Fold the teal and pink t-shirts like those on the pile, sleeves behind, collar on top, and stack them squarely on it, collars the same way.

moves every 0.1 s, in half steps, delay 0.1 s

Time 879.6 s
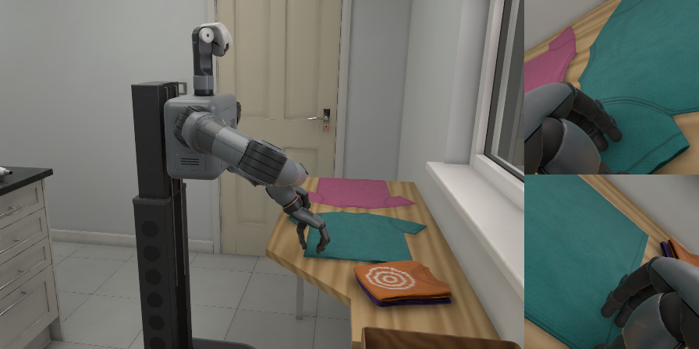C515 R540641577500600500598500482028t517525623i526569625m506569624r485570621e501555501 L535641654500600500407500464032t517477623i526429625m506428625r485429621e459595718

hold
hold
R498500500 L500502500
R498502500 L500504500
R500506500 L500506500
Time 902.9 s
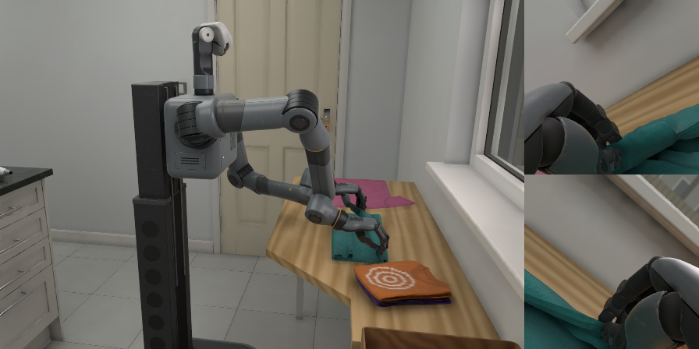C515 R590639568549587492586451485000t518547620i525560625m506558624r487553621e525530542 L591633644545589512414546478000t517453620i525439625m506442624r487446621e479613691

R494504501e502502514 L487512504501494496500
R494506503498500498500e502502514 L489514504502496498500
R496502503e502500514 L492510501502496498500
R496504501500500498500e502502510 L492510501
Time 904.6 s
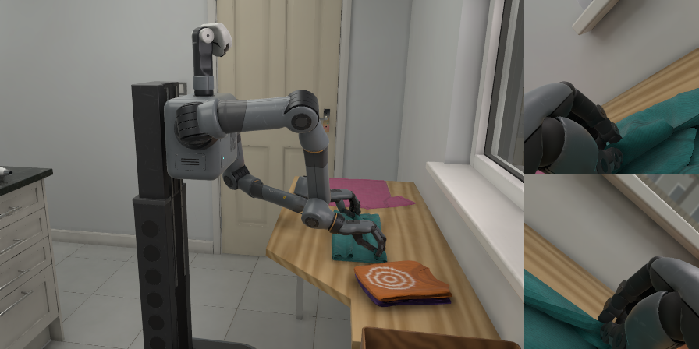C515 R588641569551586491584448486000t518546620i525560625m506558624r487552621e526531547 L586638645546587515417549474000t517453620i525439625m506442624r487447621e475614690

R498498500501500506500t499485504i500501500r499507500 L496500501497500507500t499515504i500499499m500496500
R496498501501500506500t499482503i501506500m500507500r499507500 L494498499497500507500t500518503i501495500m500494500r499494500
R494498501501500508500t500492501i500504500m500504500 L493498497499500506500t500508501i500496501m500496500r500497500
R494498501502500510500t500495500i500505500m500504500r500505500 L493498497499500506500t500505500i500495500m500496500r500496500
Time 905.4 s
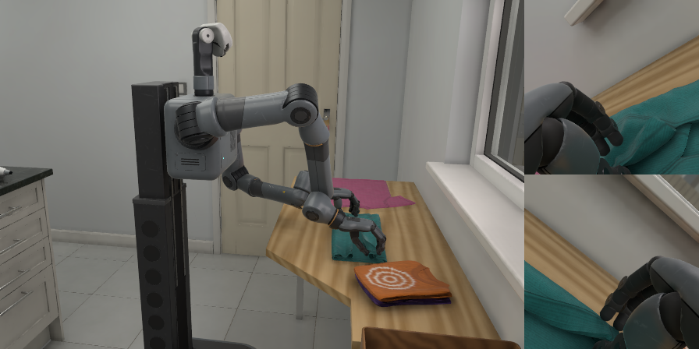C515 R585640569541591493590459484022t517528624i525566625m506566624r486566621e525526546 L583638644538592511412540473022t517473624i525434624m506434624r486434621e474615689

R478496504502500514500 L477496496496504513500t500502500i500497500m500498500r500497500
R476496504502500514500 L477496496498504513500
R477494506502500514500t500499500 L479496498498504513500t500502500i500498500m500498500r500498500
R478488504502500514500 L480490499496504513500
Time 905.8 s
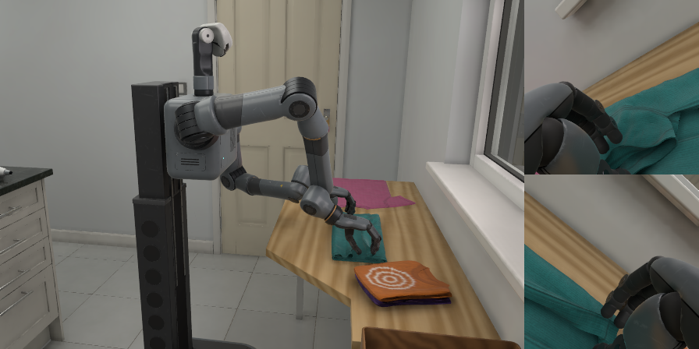C515 R580640570531595495593469483027t517525624i526569624m506569624r485569621e524522544 L578637643530595508408531475027t517475624i526431624m506431624r485431621e472615689

R476484504502500514500 L480484499496506513500t500502500i500498500m500498500r500498500
R476480504502500514500 L479480498496506515500t500502500i500499500
R478480504502500514500 L482480499498506513500r500499500
R488488502 L490488500499504506500
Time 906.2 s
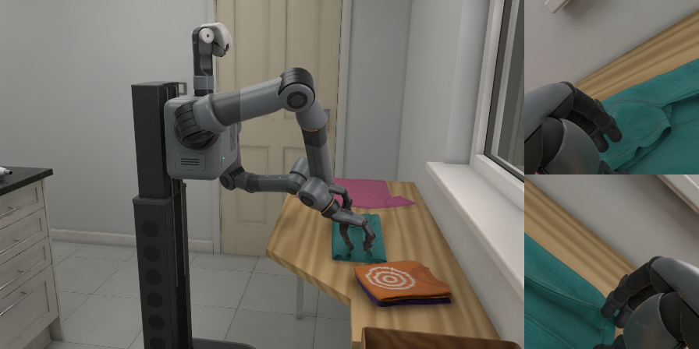C515 R575636571521598496596479483028t517525624i526569624m506569624r485569621e522516544 L573634642520598504405520478031t517477624i526429624m506429624r485429621e471615689

hold
hold
R502500500
hold
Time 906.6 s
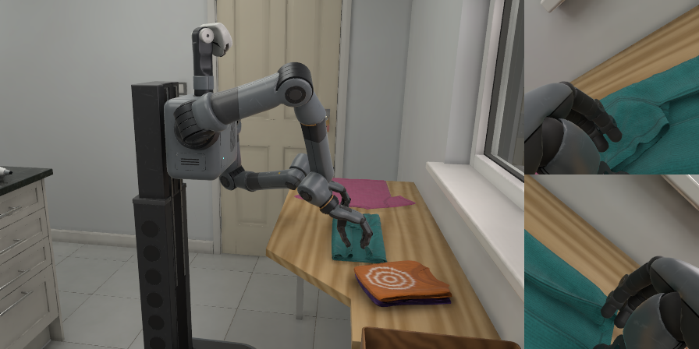C515 R573635571518598497597482483028t517525624i526569624m506569624r485569621e521513543 L572633642517598504404517479032t517477624i526429624m506429624r485429621e471615690

hold
R499500496
hold
hold
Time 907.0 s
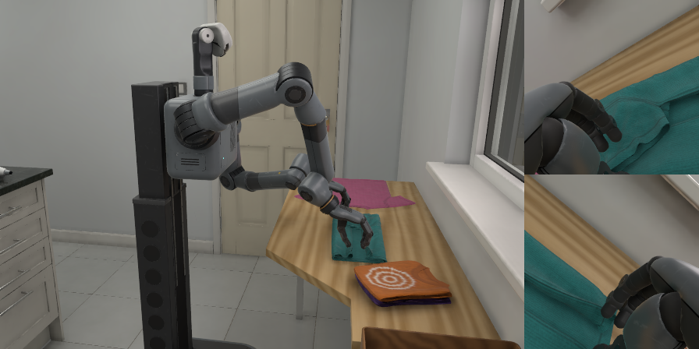C515 R573635571518598497597482483028t517525624i526569624m506569624r485569621e521513543 L572633642517598504404518479032t517477624i526429624m506429624r485429621e471615690

hold
R497484496500502502500t500499500i500501500m500501500r500501500 L504488497500506502500i500499500m500499500e511494506
R495468493t500498500i500502500m500502500r500502500e485474484 L507476493499512504500t500501500r500499500e522492508
R494454489500504502500e477466475 L508466490499516506500
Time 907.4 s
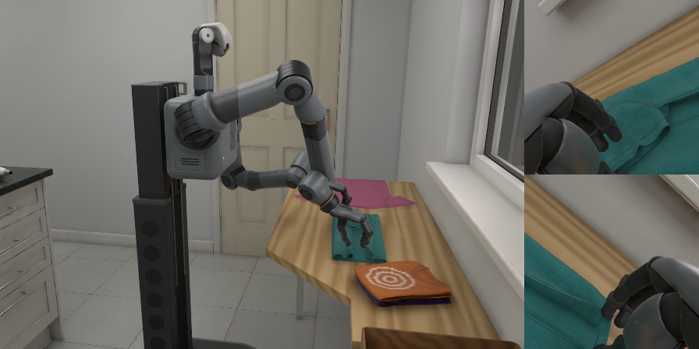C515 R573633570517599497597483482028t517524624i526569624m506569624r485569621e520512543 L572631642516599503403517482032t517478624i526429624m506429624r485429621e472614690

R492448487503506504500t500498500i500502500m500502500r500502500e472464466 L508462488499520506500t500502500i500499500m500499500
R493440483503506504500e463462450 L511454484499524506500r500499500
R490436479501508504500t500498500i500502500m500502500r500502500e457468440 L513452482501528508500i500499500m500498500r500499500
R488430478501510504500e452468443 L513450480501530508500i500499500m500499500r500499500
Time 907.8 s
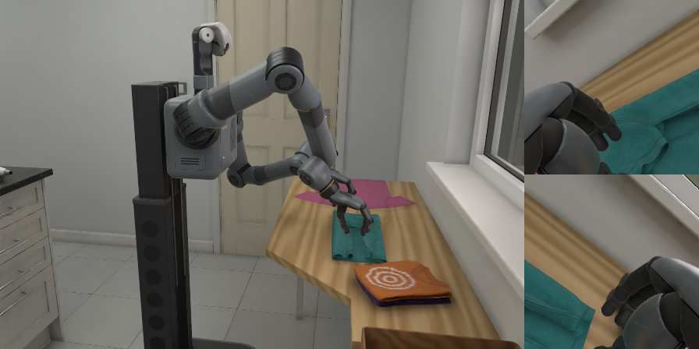C515 R571621567515599497596485478032t516522623i526571624m506571624r485572621e514504535 L574623639511599500401511498035t516479624i526428625m506428624r485427621e479613692

R487426474501510504500t500498500i500502500m500502500r500502500e445470441 L514448477499532506500t500501500i500499500m500499500r500499500
R487426472501512504500e442480435 L514446473499534506500i500499500r500499500
R487426470501514506500t500498500m500502500r500502500e439482442 L513448471501534506500t500501500i500499500m500499500r500499500
R486426468501514506500i500501500m500501500r500501500e439482452 L513450469503534506500i500499500r500499500
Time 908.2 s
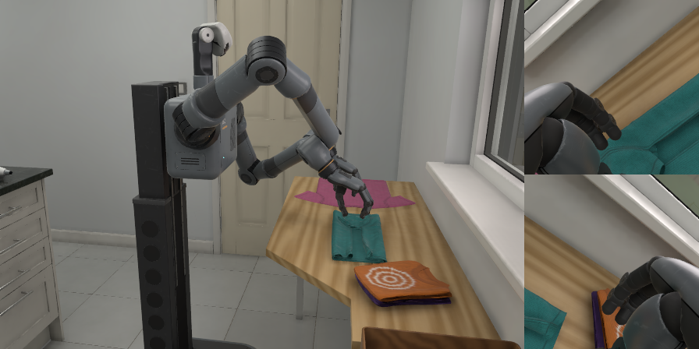C515 R568605561512599497594488469036t516521623i526573624m506573625r485574621e503498521 L577611633506600498403506523036t516480624i526427625m506427624r485426621e490610692

R486430468501514504500m500501500r500501500e441492451 L513454469503534506500t500501500i500499500m500499500r500499500
R488434468503514504500 L513458469501534504500
R488440468503512504500i500501500m500501500 L511462470500532502500
R489446469501512504500 L509466472500528502500
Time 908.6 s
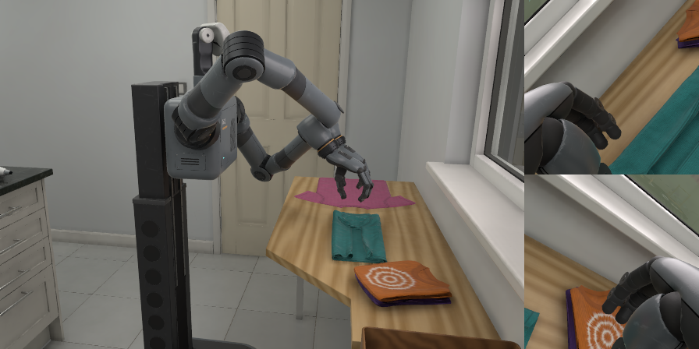C515 R565589554508600497591491459038t516519623i526574624m506574625r485575621e490496510 L580601626502600499412502547038t516480624i526426625m506426624r485425621e503605690

R489454471501512504500 L506472475500524502500t500501500m500499500
R492462477500510502500 L506478479500520502500
R493472481500508502500 L505482483500516500500
R496484489 L502490489500510500500
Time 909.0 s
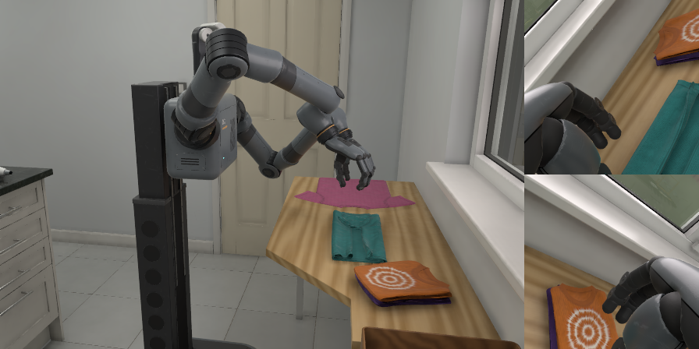C515 R563580548506600497587493452039t516519623i526575624m506575625r485575621e481495506 L582596621500600500421500562039t516481624i526426625m506425625r485425621e511602687

hold
hold
L500500502
hold
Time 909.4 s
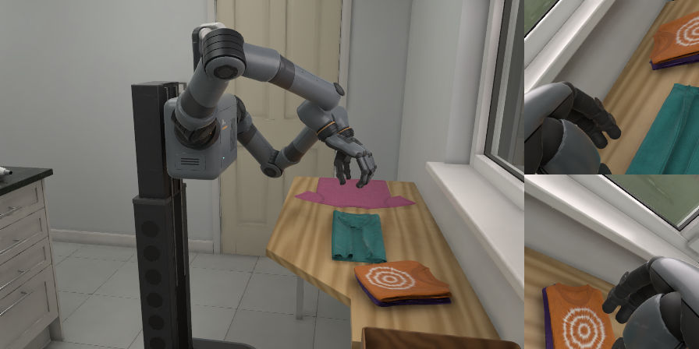C515 R563579547506600497587494451039t516519623i526575624m506575625r485575621e479495505 L582595620500600500423500564039t516481624i526426625m506425625r485425621e513601687

hold
R500504500 L500504498
R500516500e501512504 L500516498e500518498
R500532500e498530502 L500532500e500536498
R500546500e500544500 L500546500e498544500
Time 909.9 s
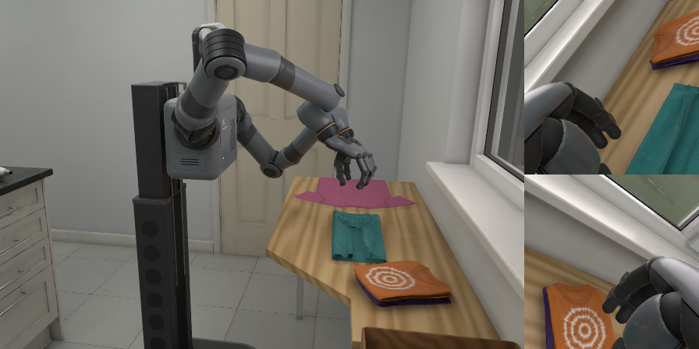C515 R563580547506600497587494451039t516519623i526575624m506575625r485575621e480496505 L582596620500600500423500564039t516481624i526426625m506425625r485425621e512602687

R500552500e506544501 L500552500e494546503
R500548500e504542501 L500548500e496544501
R498542500e502542500 L500542500e498542500
R498538500e500540500 L500538500e500540500
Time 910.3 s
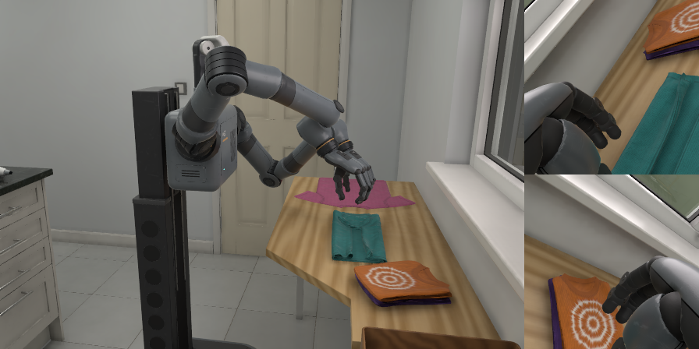C515 R563591547505600497587494451039t516519623i526575624m506575625r485575621e480505505 L582607620500600500423500564039t516481624i526426625m506425625r485425621e512612687

R500536500e498540500 L500534500e502538500
R500526500e494538499 L500524500e508536499
Re494522499 L500510500
hold
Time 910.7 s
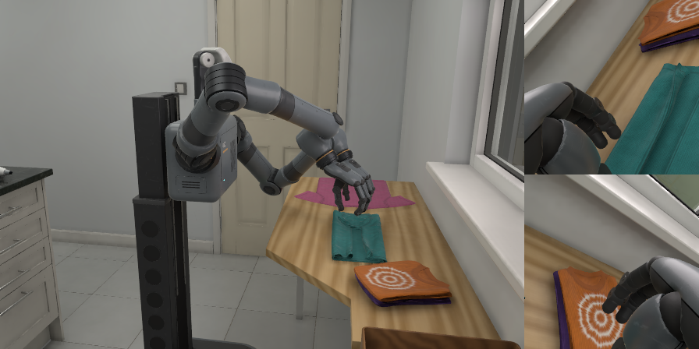C515 R563599547506600497587494451039t516519623i526575624m506575625r485575621e480514505 L582615620500600500423500564039t516481624i526426625m506425625r485425621e512620687

hold
hold
L500502502
hold
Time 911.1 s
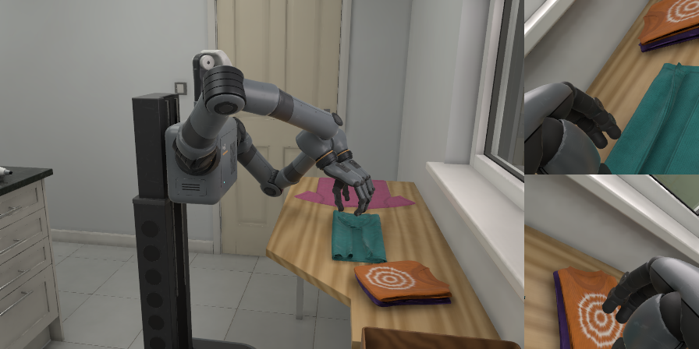C515 R563599547506600497587494451039t516519623i526575624m506575625r485575621e479514505 L582614620500600500423500564039t516481624i526426625m506425625r485425621e513621687

R499502504502502500500
R496506513508504501500
R494512525515504504500
R492518536523506506500
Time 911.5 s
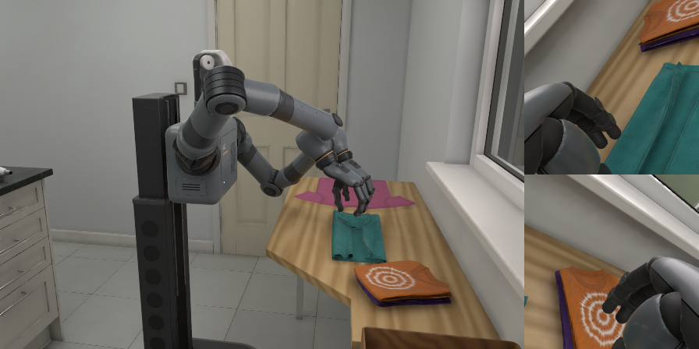C515 R562599549505600500586495449039t516519623i526575624m506575625r485575621e480514505 L582615620500600500423500564039t516481624i526426625m506425625r485425621e513621687

R488520547532510509500
R484520560538514510500
R482520570545518513500
R481516580554522517500
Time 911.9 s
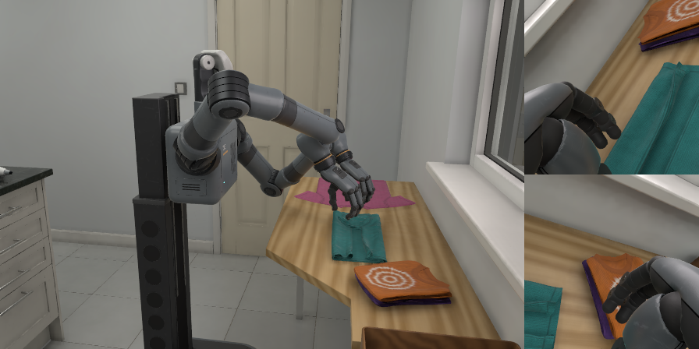C515 R559603560500598522582513444039t516519623i526575624m506575625r485575621e482517504 L582615620500600500423500564039t516481624i526426625m506425625r485425621e513621687

R483508588560526520500
R487498591565532521500
R492488593569538525500e517542483
R497474590574544530500e515548479 L500500498
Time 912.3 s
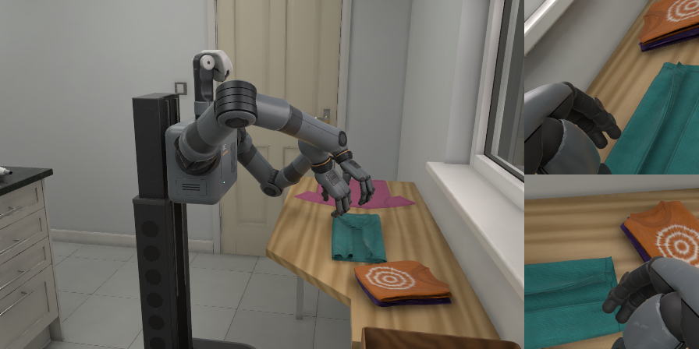C515 R555605580495579561565549442039t516519623i526575624m506575625r485575621e486522503 L582615620500600500423500564039t516481624i526426625m506425625r485425621e513621687

R508462584579552535500e513548482
R522452571580558541500e513550482
R536446557583562546500
R553442535584568552500
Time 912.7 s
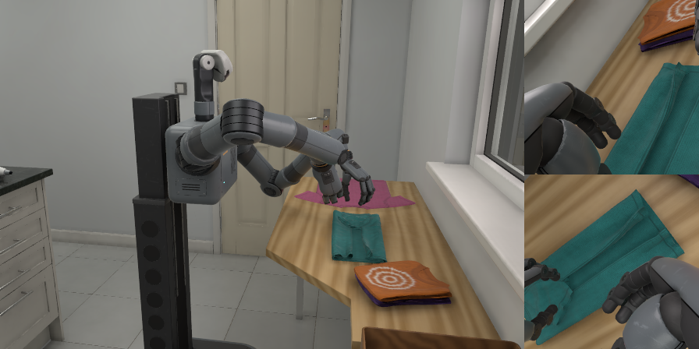C515 R557595599511534593527589464039t516519623i526575624m506575625r485575621e490532499 L582615620500600500423500564039t516481624i526426625m506425625r485425621e513621686

R567446511585572558500
R578456484584576563500
R586472459585578570500
R579490452585576579500
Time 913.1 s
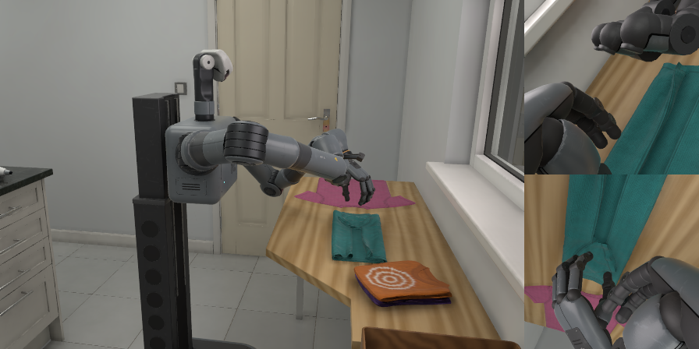C515 R573583603556492582480595523039t516519623i526575624m506575625r485575621e491544496 L582615620500600500423500564039t516481624i526426625m506425625r485425621e513621687

R556506472585570591500
R527518501587562603500
R504530524588556609500
R498536525582552608500 L498500502
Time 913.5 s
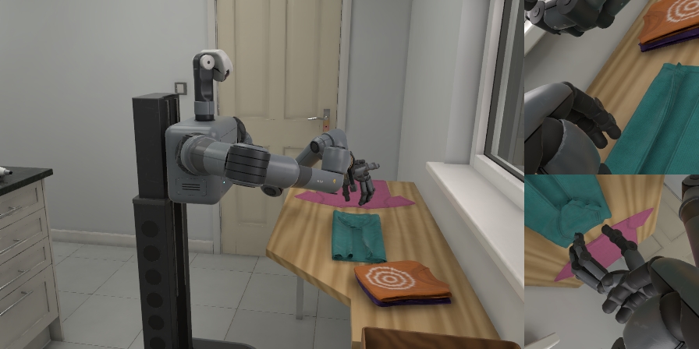C515 R587584596592509539461536585039t516519623i526575624m506575625r485575621e492555494 L582615620500600500423500564039t516481624i526426625m506425625r485425621e513621687

R515530504564552586500e514552508 Le500500500
R539522469534554557500e510558508
R545524443511550543500e503564508
R531534432503542540500e497558505
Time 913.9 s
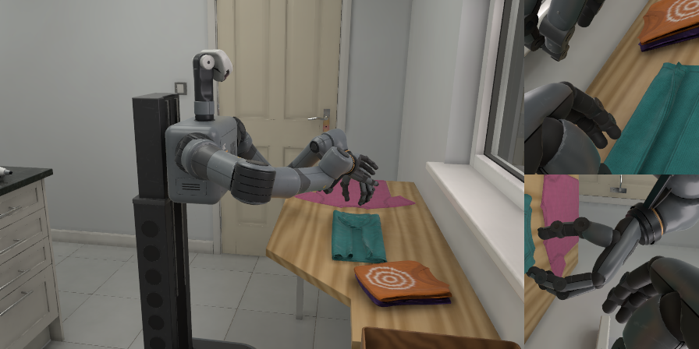C515 R590592595582555516497475597039t516519623i526575624m506575625r485575621e495567496 L582615620500600500423500564039t516481624i526426625m506425625r485425621e512621687

R507544434499532543500e493558505
R486548444496522545500e491556506
R468550455498512547500e489550506
R455548463500504547500e487550508
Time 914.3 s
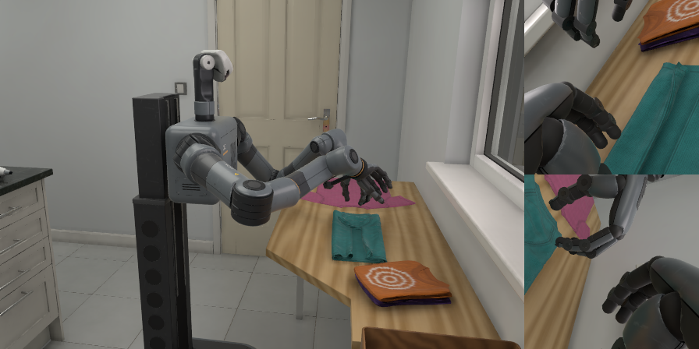C515 R592602581561579498529480594039t516519623i526575624m506575625r485575621e494579497 L582615620500600500423500564039t516481624i526426625m506425625r485425621e512621687

R446540469500496545500e487546508
R441532474501490542500e487540508
R440524480505488538500e487536506
R442516484505486532500e487532506
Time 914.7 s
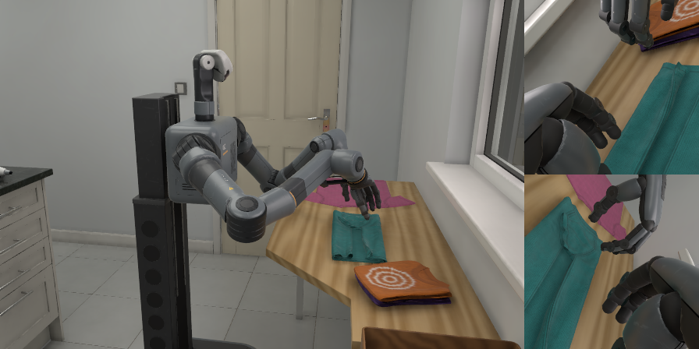C515 R579612574531595499532490594039t516519623i526575624m506575625r485575621e491589499 L582615620500600500423500564039t516481624i526426625m506425625r485425621e512621687

R447512487505484528500e489528508
R453506488504484522500e491520506
R460504491505486517500e491518506
R468502491504488513500e493516505
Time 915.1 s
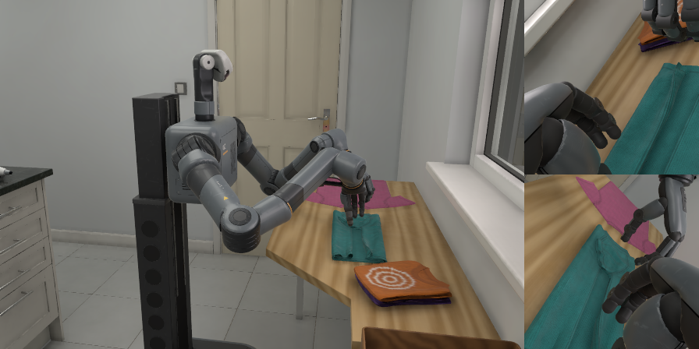C515 R567615571510599505523492597039t516519623i526575624m506575625r485575621e487595500 L582615620500600500423500564039t516481624i526426625m506425625r485425621e512621687

R478500492504492510500e496510503
R487500496501494506500e498506502
R494500499
hold
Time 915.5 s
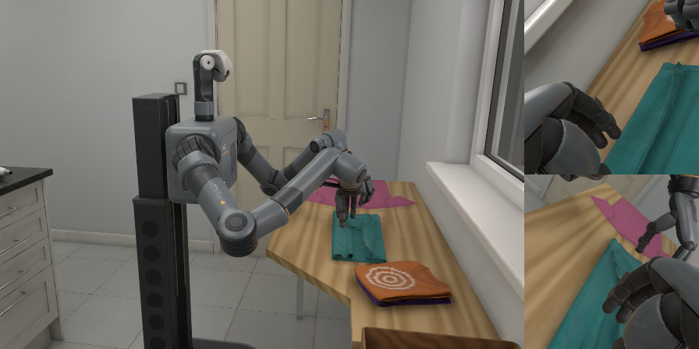C515 R561615569502600508517491598039t516519623i526575624m506575625r485575621e486598500 L582615620500600500423500564039t516481624i526426625m506425625r485425621e512621687

R500500500
hold
hold
R500502500 L501500494500504500500
R500506500 L503500483500510500500
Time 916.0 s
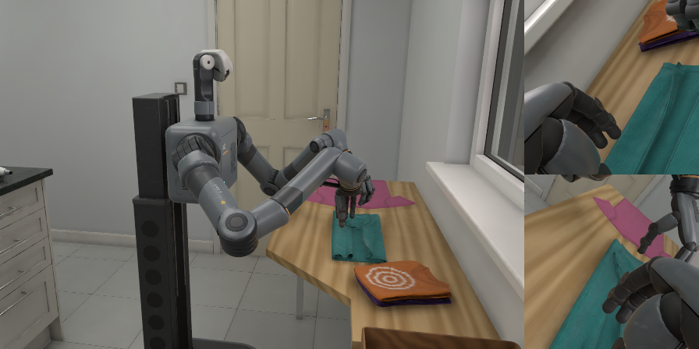C515 R561615569502600508517492598039t516519623i526575624m506575625r485575621e486598500 L582615620500600500423500564039t516481624i526426625m506425625r485425621e512621687

R500510500 L506500475500514500500
R500512502 L507500468500518498500
R500514502 L506502464500520500500
R500516502 L507504460500522500500
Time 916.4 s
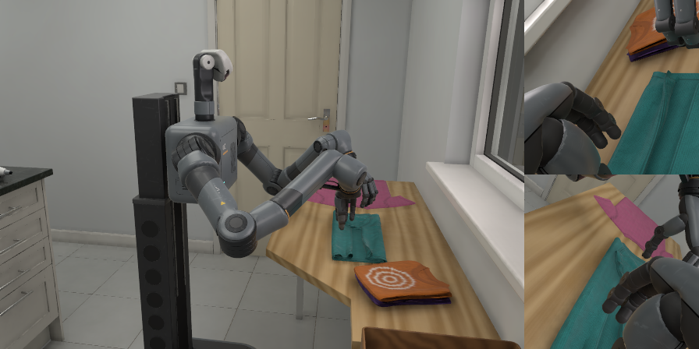C515 R561617570502600508517492598039t516519623i526575624m506575625r485575621e486599501 L583615614500600500431500573039t516481624i526426625m506425625r485425621e515619685

R500516502 L509506456500526500500
R500518502 L508506454500528500500
R501520504 L508510452500528500500
R501522504 L508512450500528498500
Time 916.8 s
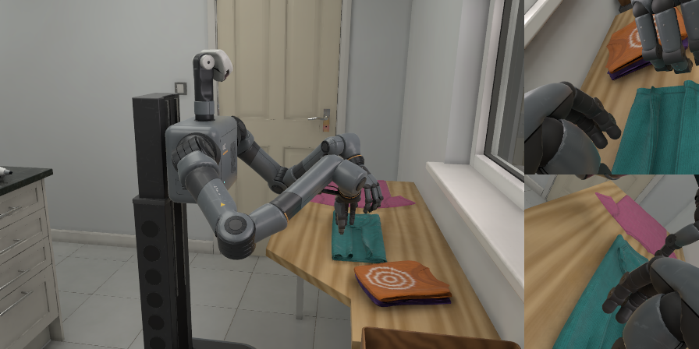C515 R561621570502600508517492598039t516519623i526575624m506575625r485575621e485600501 L585617605499600501447499585039t516481624i526426625m506425625r485425621e520616680

R501522504502502500500 L508514450500530498500
R499522504 L508514450500530500500
R499522504 L507516448500530500500
R500522502 L507518448500530500500
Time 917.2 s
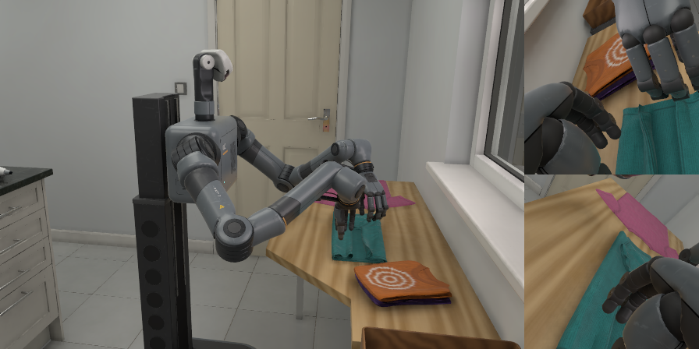C515 R561626571502600509518491598039t516519623i526575624m506575625r485575621e484602502 L587620594500600502468498595039t516481624i526426625m506425625r485425621e525613674

R501522504 L506518450500528500500
R501520504 L506520452500528500500
R501520504 L504526455500526500500
R500520502 L505530457502524498500
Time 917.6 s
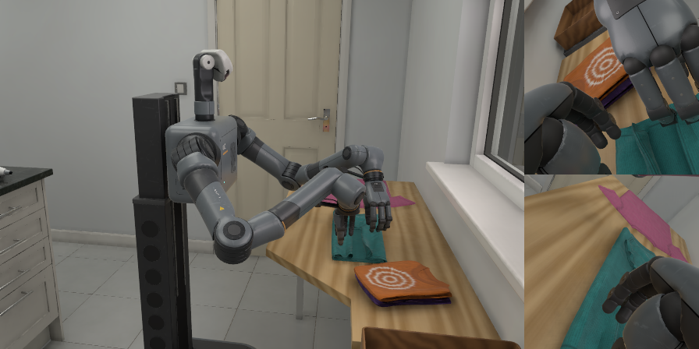C515 R561631572502600509517491598039t516519623i526575624m506575625r485575621e483604502 L589624583499600502490497599039t516481624i526426625m506425625r485425621e530608666

R500518502 L503532461502522498500
R501516504 L502532465502522500500
R501516504 L503530469502520500500
R500514502 L501528471502516500500
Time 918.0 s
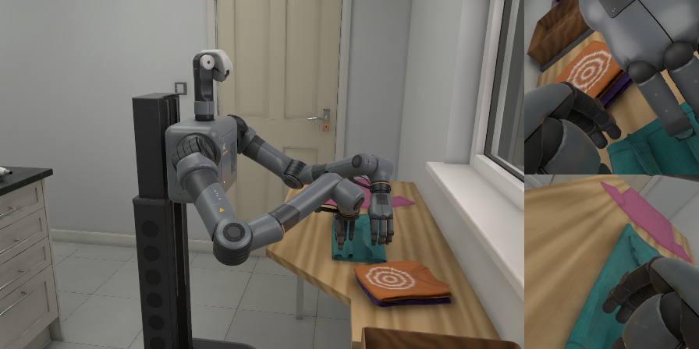C515 R561635572502600509518491598039t516519623i526575624m506575625r485575621e483605503 L590631575500600504507496600039t516481624i526426625m506425625r485425621e533604657

R498510502 L500526476500514500500e509482480
R498508502 L501522480500512498500e510480488
R500506502 L502514489
L501506496500502500500
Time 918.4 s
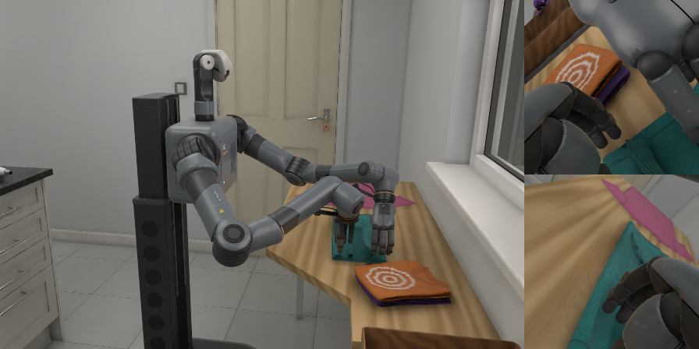C515 R561637573502600509518491598039t516519623i526575624m506575625r485575621e482606504 L590637570501600505517495598039t516481624i526426625m506425625r485425621e535599652

R500500500500500502500 L500500500
hold
R500500500500500500500
R502506500 L502504500
